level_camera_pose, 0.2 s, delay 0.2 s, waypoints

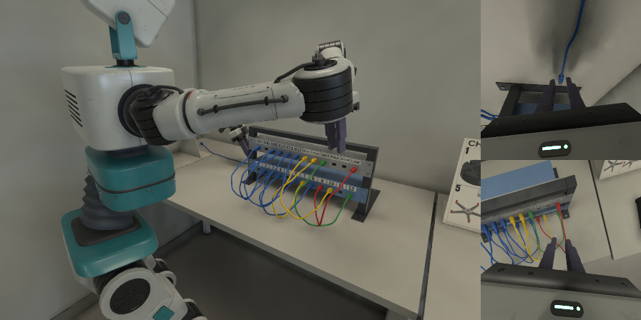R 282 250 748, 23 97 12, 48 0 -88, 23. L 59 482 1261, 47 87 -16, 32 0 95, 28. Base. Camera 530, 0 36 93, 100 0 0
R571563437523597512548500412023 L515620565547587484532500595028 B500500500

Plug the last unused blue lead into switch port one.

L519628564547587484532500595028
